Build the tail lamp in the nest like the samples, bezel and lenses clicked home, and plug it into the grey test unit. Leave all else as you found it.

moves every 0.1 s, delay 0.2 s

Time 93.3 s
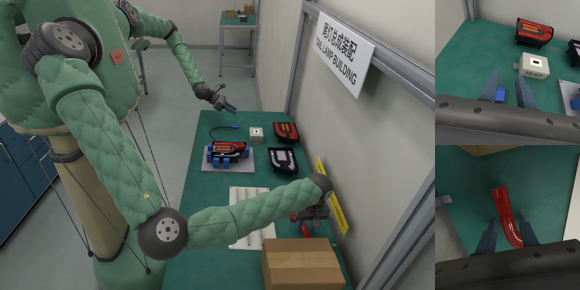C535 R579702401500600500400500495037e466628346 L526676578584553495494500400030e422589678

hold
hold
hold
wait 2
R498489500500501499500
R497477502500502499500
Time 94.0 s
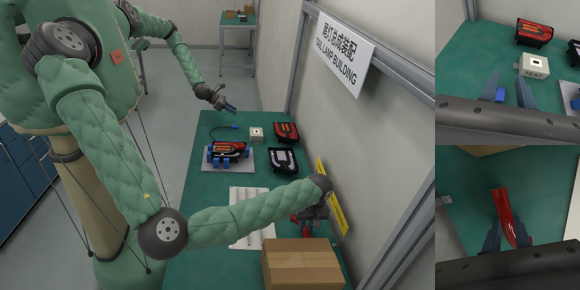C535 R579702401500600500400500495022e466628346 L526676578584553495494500400030e422589678

R490466511500505500500
R482461522500510500500
R474464534500515500500
R468470542501519501500
R464477547501523501500
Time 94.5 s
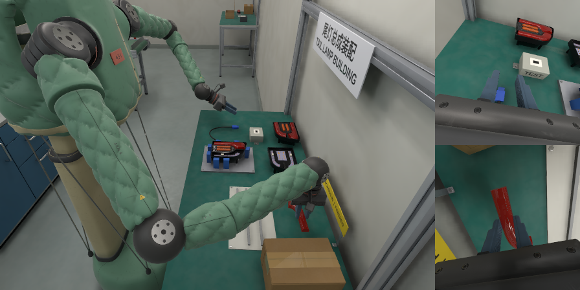C535 R572685410501600500401501510022e465626343 L526676578584553495494500400030e422589678

R462482549500526501500
R462486549500529500500
R461489551500531500500
R462491549500531501500
R462493549501532501500e499527530
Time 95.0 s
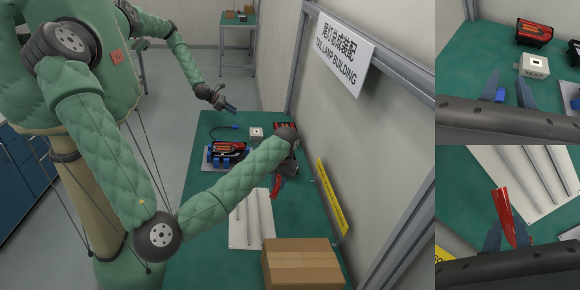C535 R552676437501600499418501557022e461637350 L526676579584553495494500400030e422589678

R461495551501533500500e507512521
R461497550500532500500e515499514
R462498549500530500500e518496515
R461501550501528500500e519499519
R461503551501525500500e517503524
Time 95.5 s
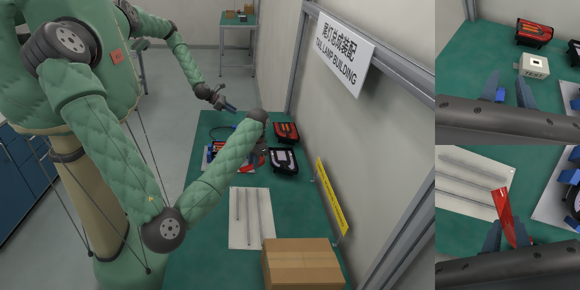C535 R532674464501600499463501593022e465642360 L526676578584553495494500400030e423589678

R463505548501522501500e515507528
R464508546501518501500e510512531
R469511539500513500500e512506526
R477513528500509500500e510503519
R488512514e503504512
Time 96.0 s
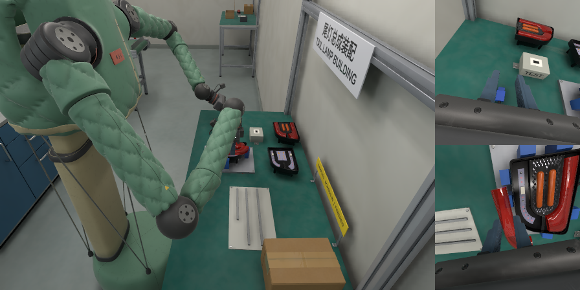C535 R512679492500600499501501600022e472646373 L526676579584553495495500400030e423590678

R494509506501502500500
hold
hold
hold
R500500499
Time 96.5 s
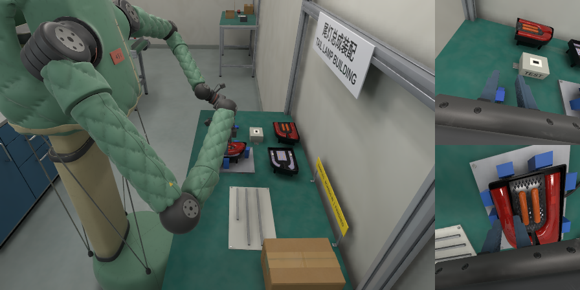C535 R510683494500600500505500600022e471647376 L526676578584553495494500400030e423590678

R500501499
R499502499
R499503499
R499504499
R499504499
R499503499
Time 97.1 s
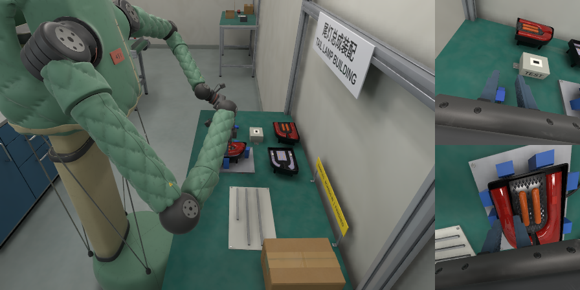C535 R510685494500600500505500600022e471648376 L526676579584553495495500400030e423590678

R499502500
hold
R499500499500500500510
R499499499500500500506
hold
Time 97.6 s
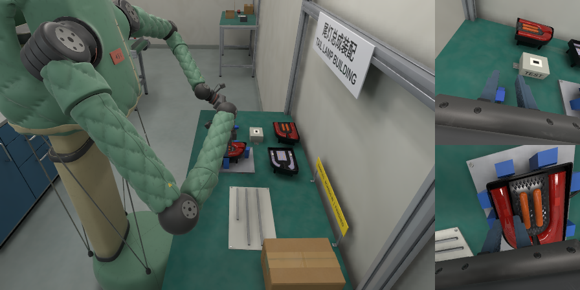C535 R510686494500600500505500600022e470648376 L526676578584553495494500400030e423590678

hold
hold
hold
hold
R499496499
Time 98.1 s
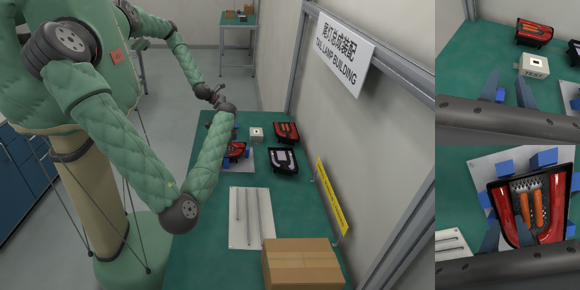C535 R510686494500600500505500600028e470648376 L526676578584553495494500400030e423590678

R499492499
R499491499
R500493500500500500471
R505495501
R511497503
R514499504
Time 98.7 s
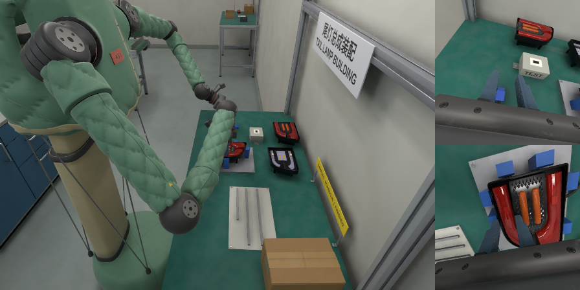C535 R510683495500600500504500600020e472648377 L526676578584553495494500400030e423590678

R514499503
R508499501
hold
hold
hold
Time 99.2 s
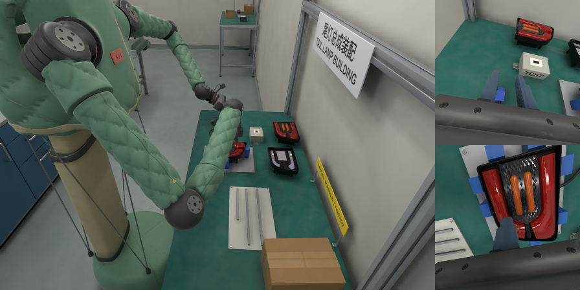C535 R517683496500600500504500600000e474647379 L526676579584553495494500400030e423590678

R499501500
R499503500
R498503499
R499502499
R499503499
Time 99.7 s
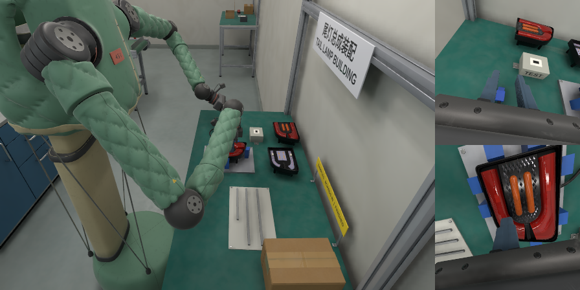C535 R516685497500600500505500600000e474647379 L526676579584553495494500400030e423590678

R499505499
R499508499
R499511499
R499514499
R499516499
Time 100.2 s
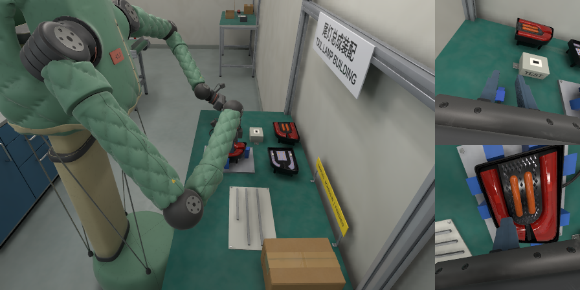C535 R516685497500600500505500600000e474647379 L526676578585553495494500400030e423590677

R499516499501500500500
hold
hold
hold
R499507499e500500500 L500507499500500499510
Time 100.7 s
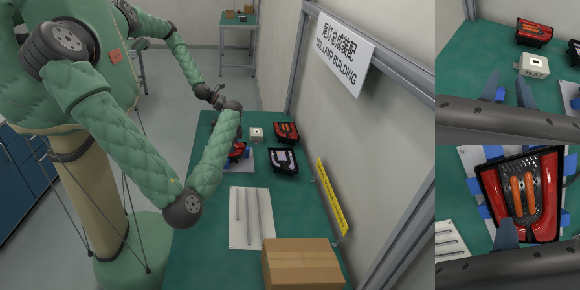C535 R516685497500600499505501600000e474647380 L526676578584553495494500400030e423590677

R499499499e503498500 L499517499
R499488499e504496500 L499527499
R499476497501500498500 L498532499
R497463488501500497500e508485490 L497527499
R496455477500500495530e517468475 L496520499
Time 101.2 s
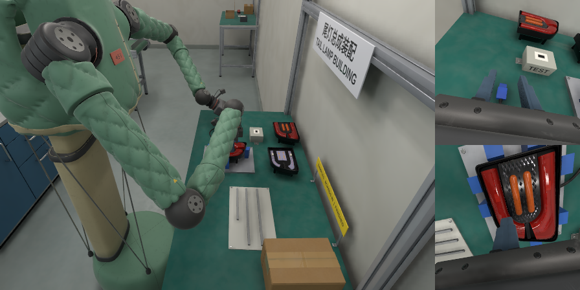C535 R517681496500600500505500600000e475646379 L527688578585553495494500400040e424597675

R497456463500500493500e512463462 L498509498
R497462451500500492500e497469454
R497471443499500490500 L499499499
R498476439499500488500
R497483437499500488500
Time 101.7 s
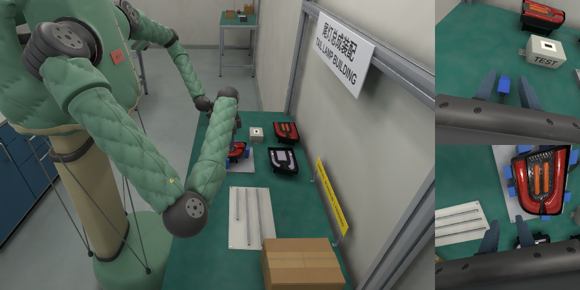C535 R516660476514599500505500600030e475630356 L526693578585553495494500400040e424600674

R497487437499500488500e461472443
R497490436499500487500e455468442
R497492435499500487500e449466444
R497495436499500487500e445465448
R497497435499500488500e441460450
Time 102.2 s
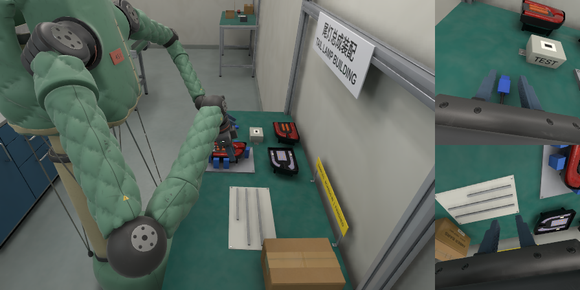C535 R514653438539592498504500600030e452614325 L526693578585553495494500400040e424600674

R496498436499500489500e441457457
R496500437500500490500e441455463
R496501440500500492500e447454470
R496502445500500494500
R497502461500500496500
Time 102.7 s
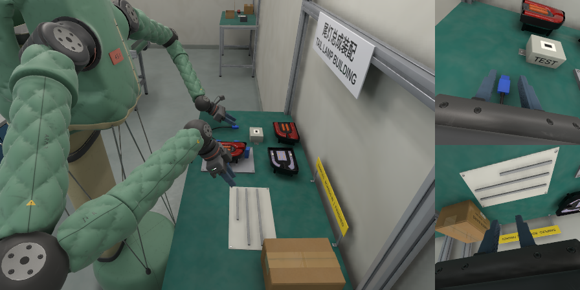C535 R513653407554584498504500600030e419589302 L526693578585553495494500400040e424600674

R498501473
R498500487
hold
hold
hold
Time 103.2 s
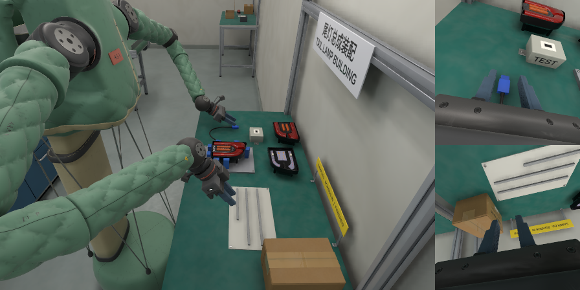C535 R512654395557582498504500600030e409579297 L526693578585553495494500400040e424600674

hold
hold
R499499501
hold
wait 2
L499503501
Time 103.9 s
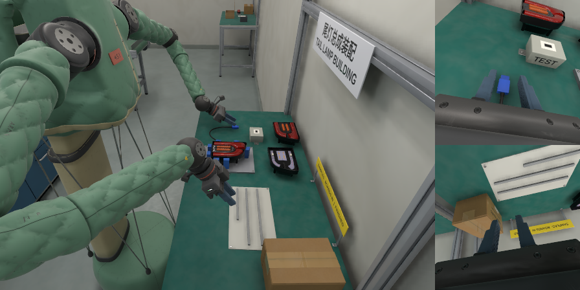C535 R512654395557582498504500600030e409579297 L526693578585553495494500400040e424600674

L499507502500500501500
L499510501
L500510500
L499509499
L499507500
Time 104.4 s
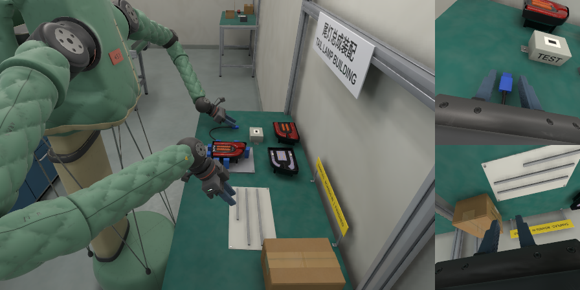C535 R512654395557582498504500600030e409579297 L526698579584553495494500400040e424602673

L499505501
L499502500
L499501500
hold
hold
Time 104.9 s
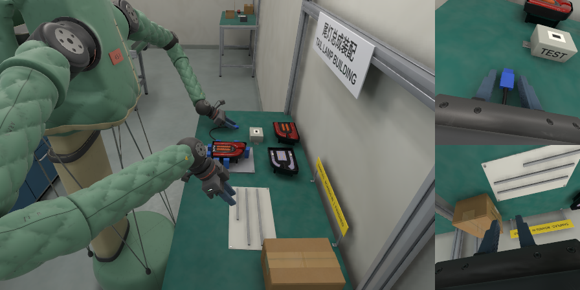C535 R512654395557582498504500600030e409579297 L526701579584553495495500400040e424604672

L499499500500500500460
hold
hold
hold
hold
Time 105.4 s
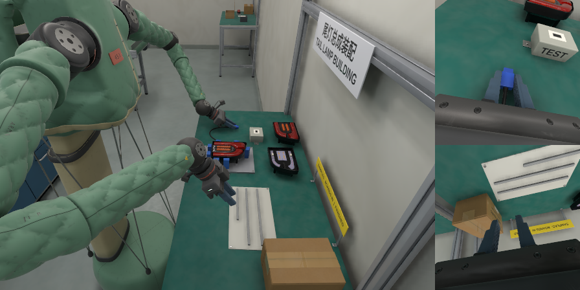C535 R512654395557582498504500600030e409579297 L526701579584554495495500400022e424604672

hold
L499488500
L499477500
L500466500500500501500
L501462498500500503500
L507466494501500510500
L513473489501500518500
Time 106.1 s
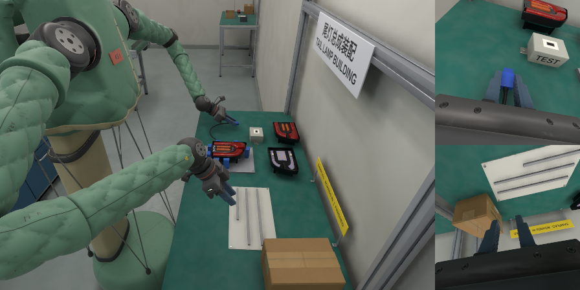C535 R512654395557582498504500600030e409579297 L527690579584555495495500400022e424596675

L516482487501500523500
L516490485501500525500
L514495485501500526500
L514496485501500528500
L513497485502500530500
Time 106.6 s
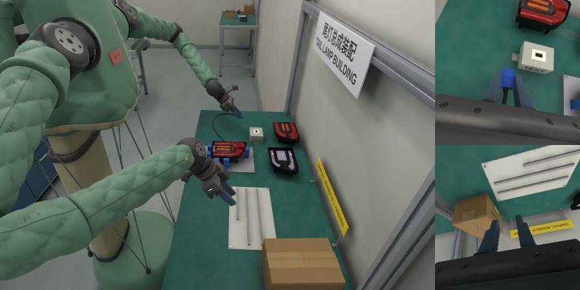C535 R513654395557582498504500600030e409579297 L534680572559581497495500400022e438593672

L514498484502500533500
L515499483502500535500e558513465
L516500481502500537500e562514458
L517500480502499537500
L519503480502499534500
